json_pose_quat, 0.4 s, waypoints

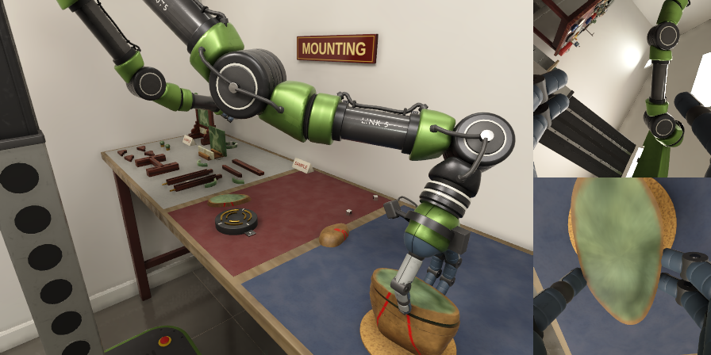R 338 -714 104, 1 3 -100, 100 -3 1, 58, tips 0 -38 145, 12 38 147, -12 36 146. L 478 18 283, -65 -76 0, 50 -42 76, 91, tips 0 55 145, 12 -54 146, -12 -54 146. Base. Camera -94 -930 480, 53 76 -38, 81 -59 -4
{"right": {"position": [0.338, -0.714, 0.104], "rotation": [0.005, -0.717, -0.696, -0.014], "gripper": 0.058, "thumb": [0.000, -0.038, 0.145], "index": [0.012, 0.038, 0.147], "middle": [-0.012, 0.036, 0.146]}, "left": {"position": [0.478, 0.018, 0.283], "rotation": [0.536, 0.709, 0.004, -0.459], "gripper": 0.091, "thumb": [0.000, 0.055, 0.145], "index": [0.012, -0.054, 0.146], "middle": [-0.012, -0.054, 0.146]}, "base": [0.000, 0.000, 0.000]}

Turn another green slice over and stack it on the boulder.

{"right": {"position": [0.338, -0.715, 0.099], "rotation": [0.005, -0.718, -0.696, -0.014], "gripper": 0.043, "thumb": [0.000, -0.014, 0.139], "index": [0.012, 0.019, 0.143], "middle": [-0.012, 0.018, 0.143]}, "left": {"gripper": 0.092}}
